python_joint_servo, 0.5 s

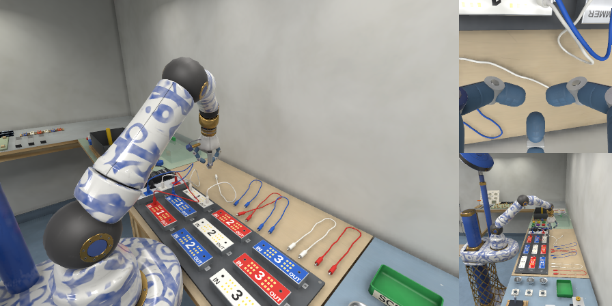R joints -6 41 36 83 -21 52 -16, 543 311 143, 10 19 -98, 47 86 22, 22, tips 0 -19 133, 17 10 133, -17 10 133. Torso joints 568. Base. Camera 42 -385 538, 62 69 -37, 75 -66 1
arm.servo_j([-0.111, 0.721, 0.634, 1.454, -0.372, 0.906, -0.287])
arm.gripper.move(0.022)
arm.move_thumb(0.000, -0.019, 0.133)
arm.move_index(0.017, 0.010, 0.133)
arm.move_middle(-0.017, 0.010, 0.133)
torso.move(0.568)
base.move(0.000, 0.000, 0.000)

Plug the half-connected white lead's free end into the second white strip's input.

arm.servo_j([-0.272, 0.970, 0.466, 1.128, -0.226, 0.733, 0.410])
torso.move(0.569)
